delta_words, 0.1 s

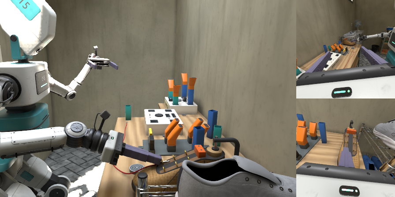R 30 334 616, 94 33 4, 5 0 -100, 0. L -257 108 1340, 49 15 -86, -86 -7 -50, 128. Base. Camera 431, 0 22 98, 100 -1 0

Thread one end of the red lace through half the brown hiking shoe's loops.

R right 0 tipaway 0 open 15 L right 0 B500500500
